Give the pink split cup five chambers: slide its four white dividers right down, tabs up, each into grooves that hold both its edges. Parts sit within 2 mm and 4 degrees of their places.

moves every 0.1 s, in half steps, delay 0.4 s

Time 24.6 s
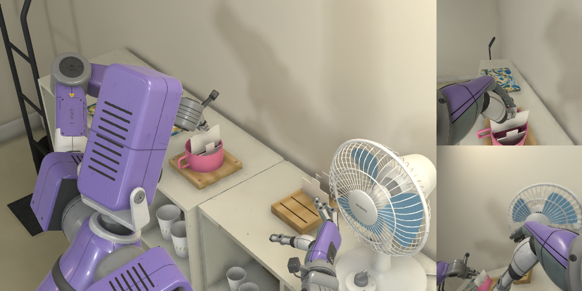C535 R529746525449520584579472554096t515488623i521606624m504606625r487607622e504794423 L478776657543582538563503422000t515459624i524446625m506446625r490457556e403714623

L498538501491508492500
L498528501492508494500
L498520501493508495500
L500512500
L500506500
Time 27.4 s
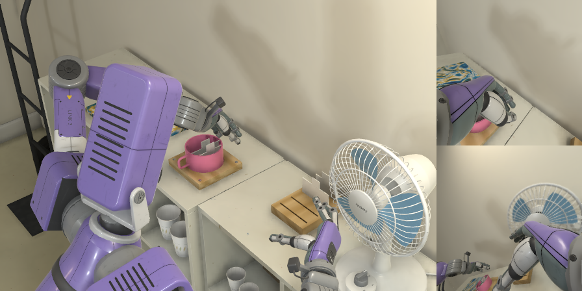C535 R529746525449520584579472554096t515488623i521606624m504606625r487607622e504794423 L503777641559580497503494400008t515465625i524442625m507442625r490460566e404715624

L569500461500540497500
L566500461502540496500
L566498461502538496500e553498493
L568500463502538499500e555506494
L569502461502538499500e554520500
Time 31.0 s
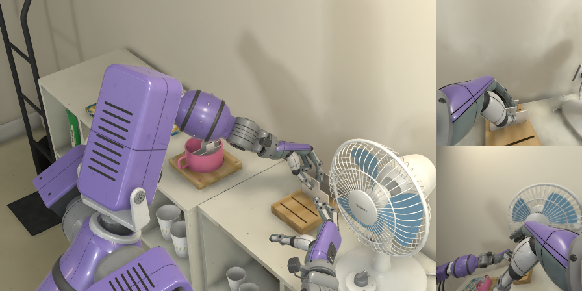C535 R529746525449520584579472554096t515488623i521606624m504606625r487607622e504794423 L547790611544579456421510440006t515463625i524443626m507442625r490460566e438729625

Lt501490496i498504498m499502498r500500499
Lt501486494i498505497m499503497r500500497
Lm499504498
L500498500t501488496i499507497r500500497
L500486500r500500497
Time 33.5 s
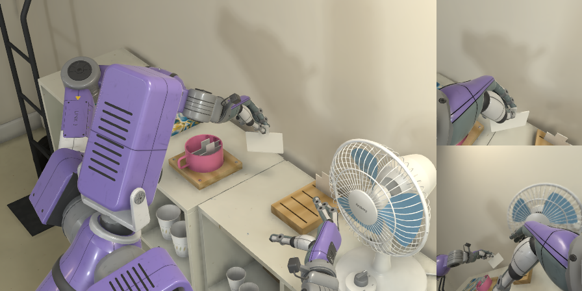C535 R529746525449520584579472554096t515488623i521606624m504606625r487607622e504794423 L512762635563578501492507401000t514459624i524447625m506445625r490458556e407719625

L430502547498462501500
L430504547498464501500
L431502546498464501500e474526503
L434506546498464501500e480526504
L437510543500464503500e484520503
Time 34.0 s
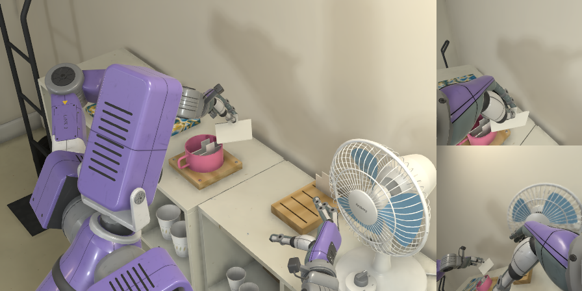C535 R529746525449520584579472554096t515488623i521606624m504606625r487607622e504794423 L493762648559578521527506404000t514459624i524447625m506445625r490458556e398724626

L454524532500470503500
L471536521498476501500
L486538511498484501500
L495530504
L500516500500496500500
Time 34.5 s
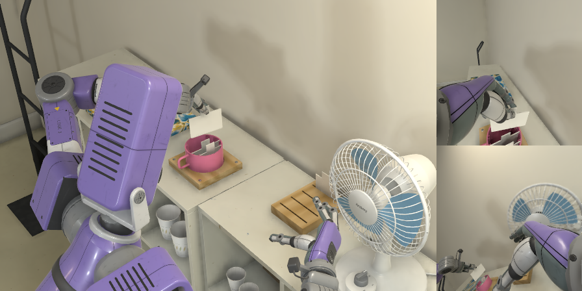C535 R529746525449520584579472554096t515488623i521606624m504606625r487607622e504794423 L476764660549579537555505417000t514459624i524447625m506445625r490458556e392730627

L499506498500498500500
hold
L502500499
hold
hold
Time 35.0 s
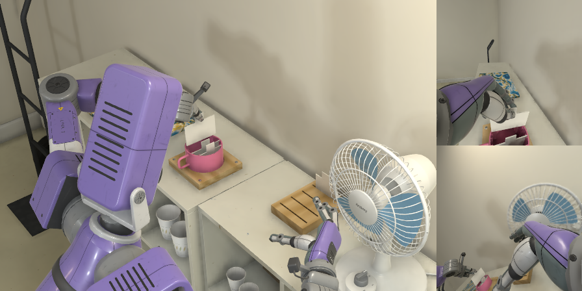C535 R529746525449520584579472554096t515488623i521606624m504606625r487607622e504794423 L474771661546579540561505421000t514459624i524447625m506445625r490458556e394730627

L502502499496492501500
L503506500491486502500
L503506500493490501500
L500506500497496500500
L500508500
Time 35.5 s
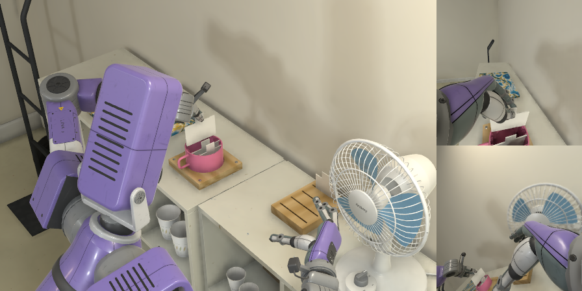C535 R529746525449520584579472554096t515488623i521606624m504606625r487607622e504794423 L474771661545580540563504422000t514459624i524447625m506445625r490458556e395729627

L500512500t502489496i497507497m500505497r500499499
L500512500
L500512500
L500510500
L500510500
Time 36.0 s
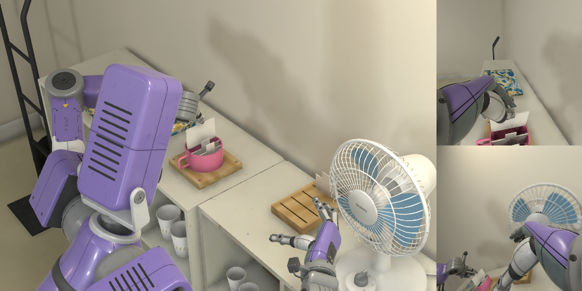C535 R529746525449520584579472554096t515488623i521606624m504606625r487607622e504794423 L475773661542581540567502426000t514459624i524447625m506445625r490457556e398727627

hold
hold
hold
L500510500
L499522498
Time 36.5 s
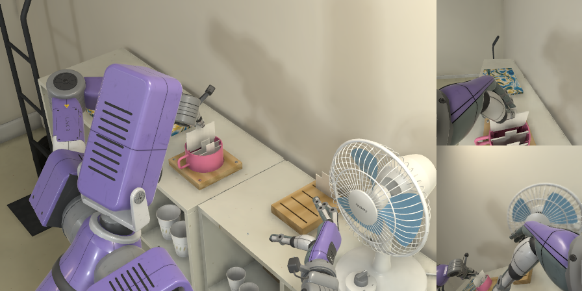C535 R529746525449520584579472554096t515488623i521606624m504606625r487607622e504794423 L475776661543581540567502425000t514459624i523447625m506446625r490457555e398728627

L500534500497502497500
L498540501493506495500
L497540503492508494500
L497536503491508492500
L498528501491508492500
L498520501494508492500
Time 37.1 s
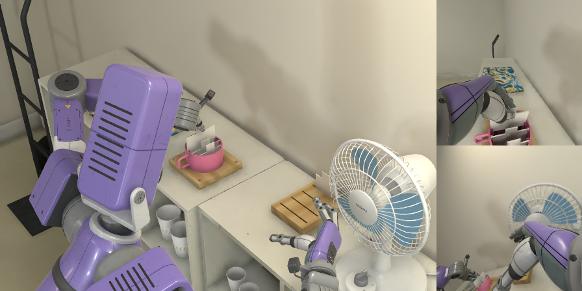C535 R529746525449520584579472554096t515488623i521606624m504606625r487607622e504794423 L475781661544581538566500425000t514459624i523447625m506446625r490457555e397731628

L500512500
L500506500499502498500i499506498m500504498
L500502500
hold
L500502500
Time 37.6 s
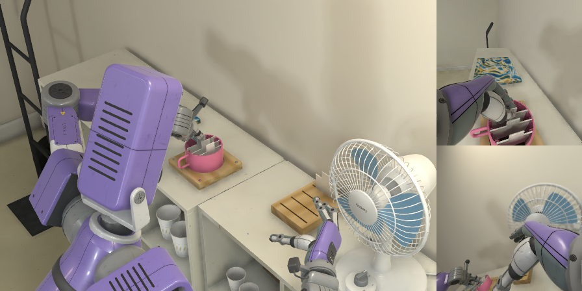C535 R529746525449520584579472554096t515488623i521606624m504606625r487607622e504794423 L474789661552581529560490421000t514459624i523447625m506446624r490457555e392737628

hold
Lt501491497i499505498m500503499
Lt500497499i500502499m500501499
L498502501t500501500i500499500m500499500
L497502503t500501500m500499500
L498500504t500502500i500498500m500498500
L500490503t500502500i500497500m500497500
L500478500t500502500
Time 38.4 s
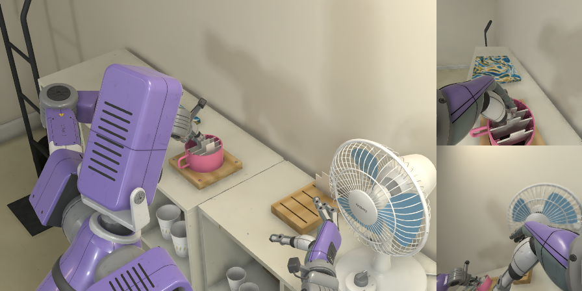C535 R529746525449520584579472554096t515488623i521606624m504606625r487607622e504794423 L474789661552580529560490420000t514460624i523446625m507445624r490457555e391738628

L503462497500504500500m499500500
L509450495500512500500t500502500i500499500m500501500r500501503
L525454487502522499500m500500501r500503506
L543462477502530499500t501501500r500502507e507488499
L558478470502534499500r500501506e520484502
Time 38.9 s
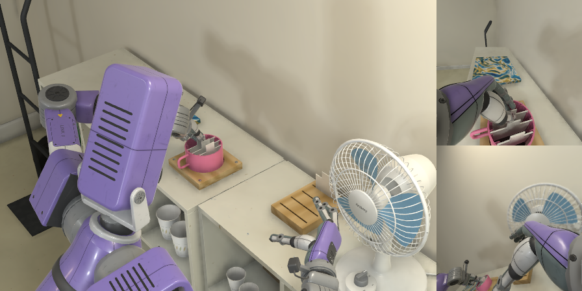C535 R529746525449520584579472554096t515488623i521606624m504606625r487607622e504794423 L474786662552581528559490420006t514463625i523443625m507442624r490457555e390737628

L567490466503536497500i501499500r500500504
L569496464503536497500r500500503
L570498463503538497500
L570500466503538497500
L570500466502536499500
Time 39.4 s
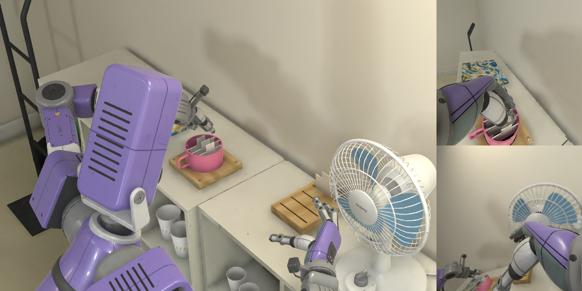C535 R529746525449520584579472554096t515488623i521606624m504606625r487607622e504794423 L485777656558580516538491408008t515465625i523442625m506442625r490459564e393734628

L572500465500538497500
L569500464502538496500
L567500466503536497500
L572500465503536497500
L572500465502536496500
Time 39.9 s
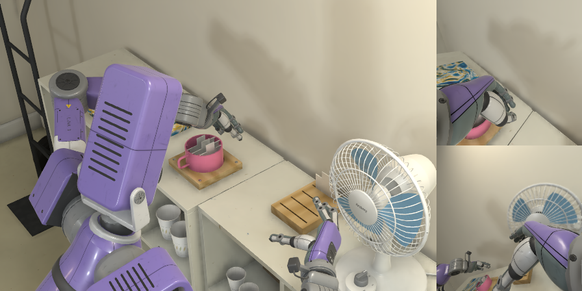C535 R529746525449520584579472554096t515488623i521606624m504606625r487607622e504794423 L504777645561579497505493400008t515465625i524441625m506442625r490459566e403726628

L570500466502538496500e550496498
L571500467502538499500e553496495
L573500466502538499500
L575500465503536497500
L572500465503536497500
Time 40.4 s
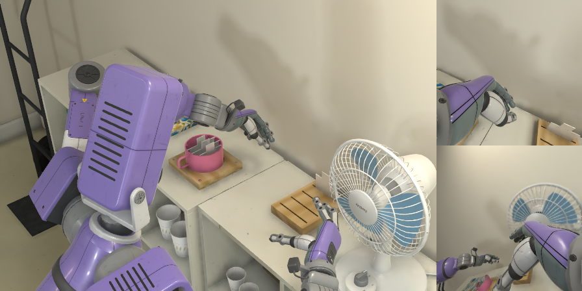C535 R529746525449520584579472554096t515488623i521606624m504606625r487607622e504794423 L523777635559578478471495405008t515465625i524441625m506442625r490459566e415722627

L572502465502538496500
L571504467502536496500
L566510470503532497500
L557516474502528499500
L537522482500520497500
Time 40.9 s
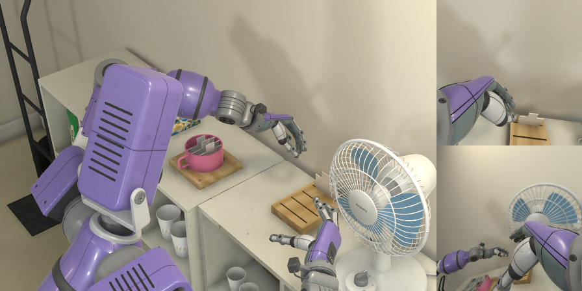C535 R529746525449520584579472554096t515488623i521606624m504606625r487607622e504794423 L542777624548578461439498421008t515465625i524441625m506442625r490459566e433721624

L516524495500512497500
L504514499
hold
hold
L497510500t500501500i500499500m500498500
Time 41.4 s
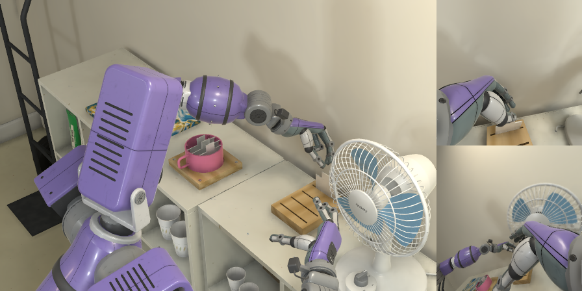C535 R529746525449520584579472554096t515488623i521606624m504606625r487607622e504794423 L556781617539578451421500438008t515465625i524441625m506442625r490459566e444732623

L497522500
L497530500
L499530498
L499526498
L500520500
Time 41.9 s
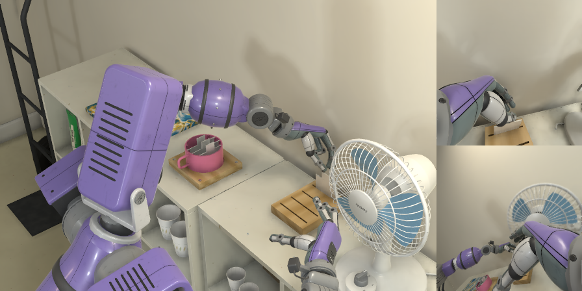C535 R529746525449520584579472554096t515488623i521606624m504606625r487607622e504794423 L556784617538578450420500439009t515465625i524441625m506441625r490459566e444733623

hold
hold
L500500500
hold
Lt500496500i500503500m500503500
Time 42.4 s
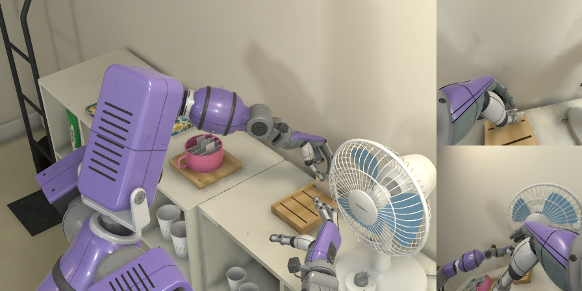C535 R529746525449520584579472554096t515488623i521606624m504606625r487607622e504794423 L556790617538578450420500439011t515466625i524440625m506440625r490459566e445735623

Lt500494500i500505500m500505500
Lt500494500i500505500m500505500
Lt500494500i500505500m500506500
Lt500498499m500501499
Lt500494498i499502499m500502499
Lt501489496i498503498m499504497r500500497
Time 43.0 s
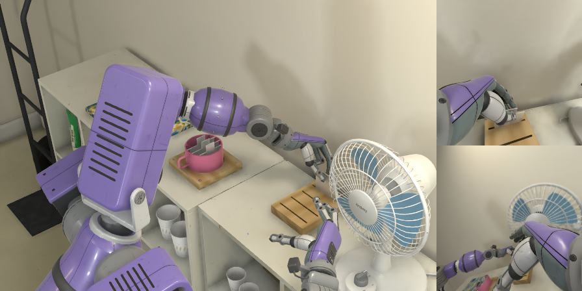C535 R529746525449520584579472554096t515488623i521606624m504606625r487607622e504794423 L556790617538578450420500439002t515461625i524445625m506444626r490459566e445735623

Lt501487495i498504497m499505497
Li499505498r500500497
L500498500i499506498m500506498r500500497
L500486500
L500470500r500500497
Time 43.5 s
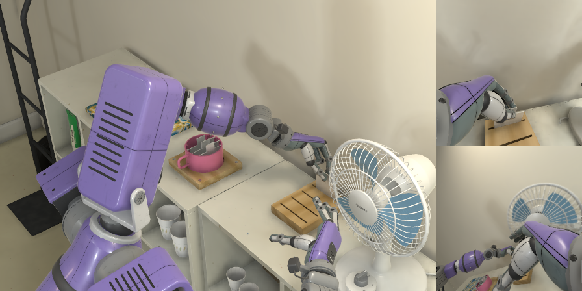C535 R529746525449520584579472554096t515488623i521606624m504606625r487607622e504794423 L556790617538578450420500439000t515459624i523446625m506445625r490459563e445735623

L500452500501498502500
L499438498501492502500r500499497
L497420497500482500500e489440486
L494414499500472500500e485438484
L482424507500468500500r500499498e477444488
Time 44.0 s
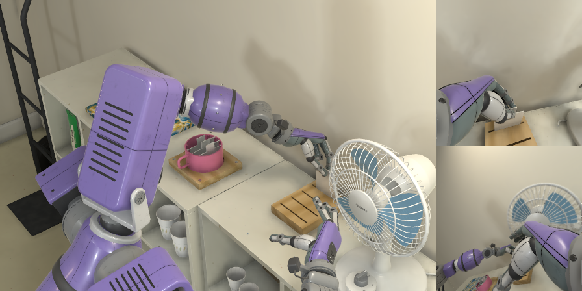C535 R529746525449520584579472554096t515488623i521606624m504606625r487607622e504794423 L556785617538578451421500439000t515459624i524446625m506446625r490459559e444732623

L469440515500468500500e467440485
L449464529501468502500
L431482536501466502500
L421494542500464500500
L417498544500462500500
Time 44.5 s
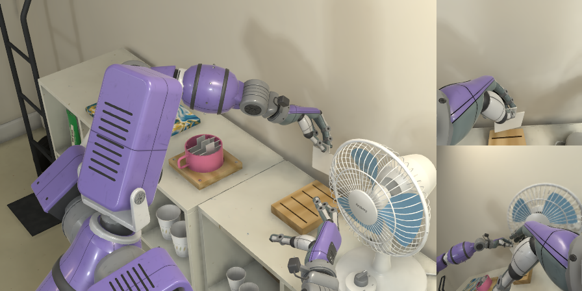C535 R529746525449520584579472554096t515488623i521606624m504606625r487607622e504794423 L552765618549578461437500422000t515459624i524446625m506446625r490458556e439716619

L417502544500462500500e436502514
L419502543501462502500
L417502544500462503500
L417502544500462503500
L419502543501462502500
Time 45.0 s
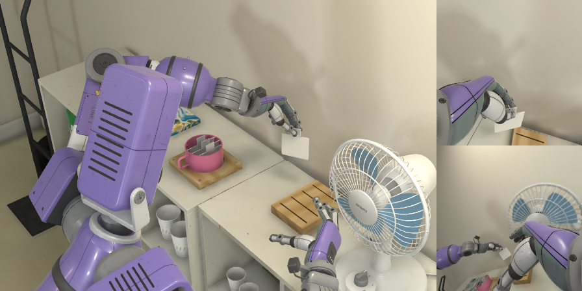C535 R529746525449520584579472554096t515488623i521606624m504606625r487607622e504794423 L532762630559578480466501406000t515459624i524446625m506446625r490457556e422711621

L419502543501462502500
L417502544498462501500
L417502544498460501500
L417504544501460502500e460524505
L420504545501462502500e461528506
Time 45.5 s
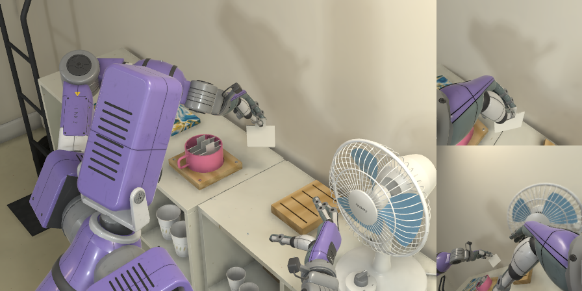C535 R529746525449520584579472554096t515488623i521606624m504606625r487607622e504794423 L511762643562578502501502400000t515459624i524446625m506446625r490457556e407713622

L420502545500462503500
L419502546500460503500
L422506543500462503500
L429510540500466503500
L446524532501470502500
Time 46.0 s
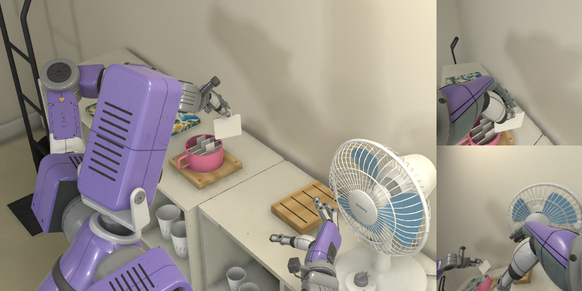C535 R529746525449520584579472554096t515488623i521606624m504606625r487607622e504794423 L489762655558578524535502406000t515459624i524446625m506446625r490457556e395719624

L462536520501474502500
L482540510498484501500
L494532502498492501500
L500518500
L500508500501498502500m499506496r500499500
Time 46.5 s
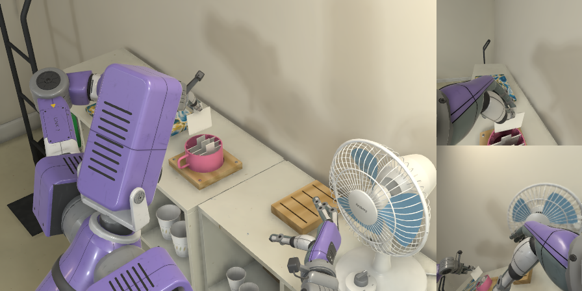C535 R529746525449520584579472554096t515488623i521606624m504606625r487607622e504794423 L472767665548578540561503421000t515459624i524446625m506446625r490457556e390725624

L500500500500498500500
hold
hold
hold
L500502500503502500500
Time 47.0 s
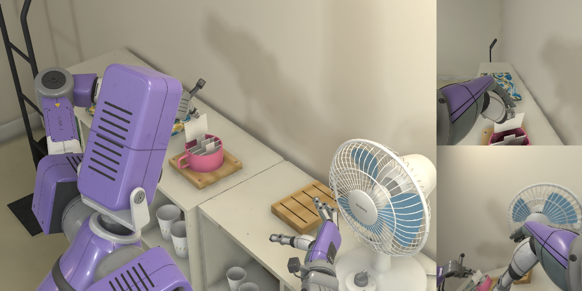C535 R529746525449520584579472554096t515488623i521606624m504606625r487607622e504794423 L471771665546578542564503423000t515459624i524446625m506446625r490457556e392725625

L502504499506504501500
L502508499
L500508500
L498510501
L500510500
L500512500
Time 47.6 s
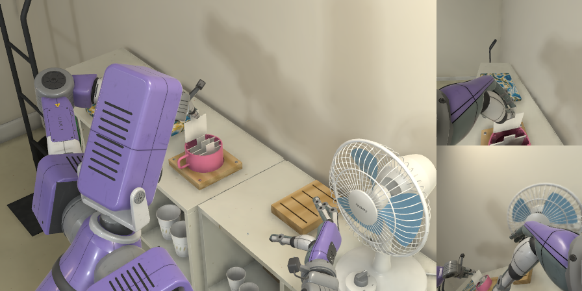C535 R529746525449520584579472554096t515488623i521606624m504606625r487607622e504794423 L471771665547577543563505423000t515459624i524446625m506446625r490457556e392725625

L500510500
L500510500
L500510500
hold
hold
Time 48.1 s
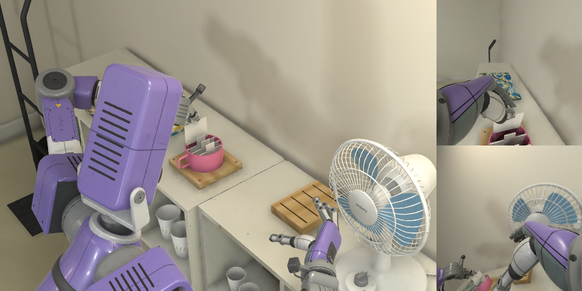C535 R529746525449520584579472554096t515488623i521606624m504606625r487607622e504794423 L471774665547577543563505423000t515459624i524446625m506446625r490457556e392726625

hold
L500510500
L500522500t501489497m500505498
L500536500499502498500
L500542500495506497500e485538507
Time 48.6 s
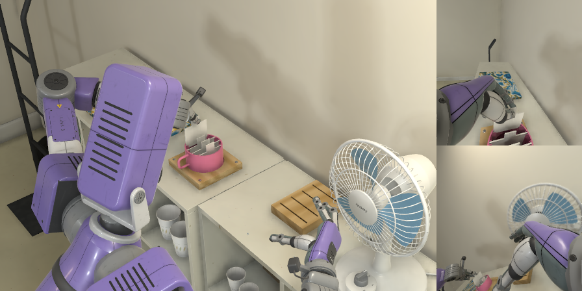C535 R529746525449520584579472554096t515488623i521606624m504606625r487607622e504794423 L471776665547577543563505423000t515459624i524446625m506446625r490457556e392726626

L498542501492510494500e475546505
L497538503491510492500e470546501
L498528501492508494500e472542500
L498520501493508495500e476544499
L498512501495504497500
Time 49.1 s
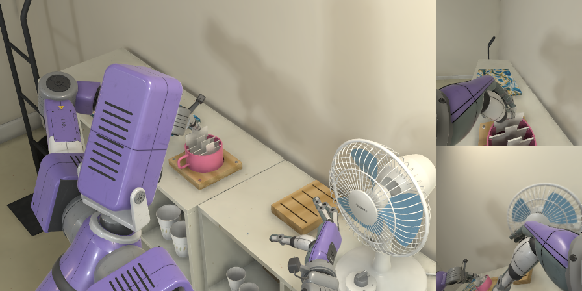C535 R529746525449520584579472554096t515488623i521606624m504606625r487607622e504794423 L471784665549577540561502421000t515459625i524446625m506446625r490457556e390733627

L500508500
L500504500500500500500
hold
hold
hold
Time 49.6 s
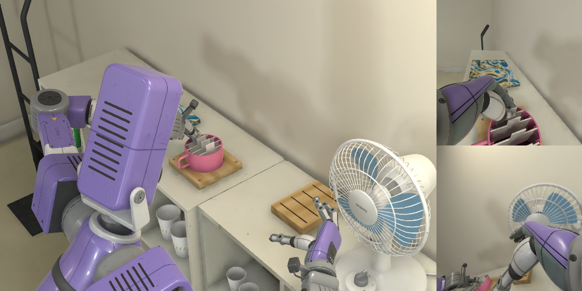C535 R529746525449520584579472554096t515488623i521606624m504606625r487607622e504794423 L471789665555577532556494417000t515459625i524446625m506446625r490457556e385740627

Lt500494498i499503499m500503499
L500504503t499500500i500501500m500501500
Lt500501500i500499500m500499500
L498502504t500501500i500498500m500498500
L498492501t500501500i500497500m500497500
L498478501t500502500i500497500m500497500
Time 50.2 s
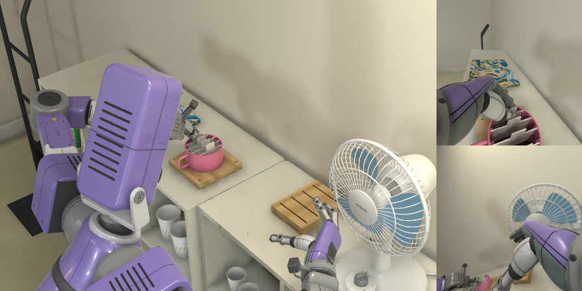C535 R529746525449520584579472554096t515488623i521606624m504606625r487607622e504794423 L471789666555577532556494417000t515460625i524446625m506446625r490457556e385741627

L497458500t500502499
L493442498
L480432488t500502499r500501502
L467428478r500502506
L458438475r500503507
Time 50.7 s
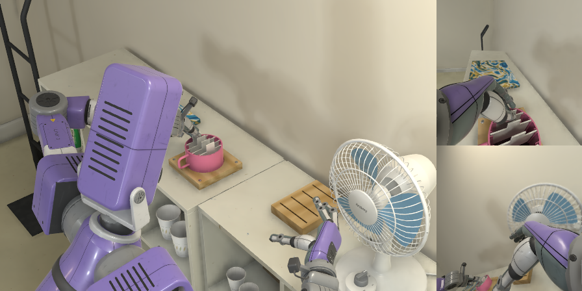C535 R529746525449520584579472554096t515488623i521606624m504606625r487607622e504794423 L471785666555577532556494417006t515463625i524442625m506442625r490457556e384742626

L457450476r500502506
L466466481r500501504
L477478488r500500503
L488490495
L496498498
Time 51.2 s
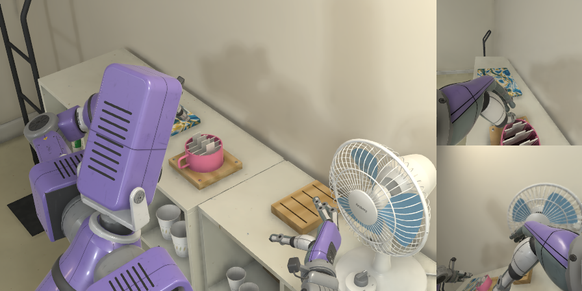C535 R529746525449520584579472554096t515488623i521606624m504606625r487607622e504794423 L462768661556577531555494417008t514465624i524442625m506442625r490460563e381760625

hold
L500500500
hold
hold
hold
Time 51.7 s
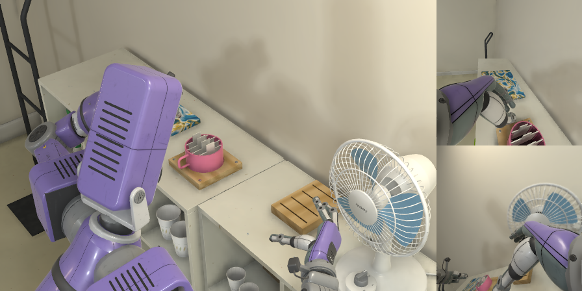C535 R529746525449520584579472554096t515488623i521606624m504606625r487607622e504794423 L459765659555577532556494417008t514465624i524442625m506442625r490460566e381763624

hold
hold
hold
hold
hold
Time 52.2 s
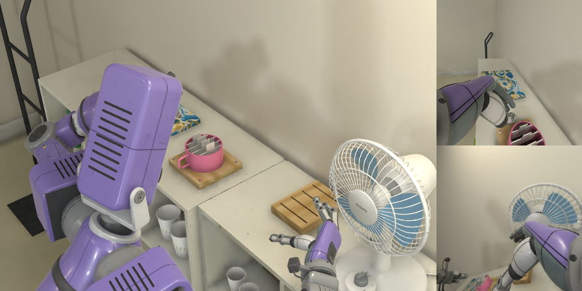C535 R529746525449520584579472554096t515488623i521606624m504606625r487607622e504794423 L459765659555577532556494417008t514465624i524442625m506442625r490460566e381763624

done
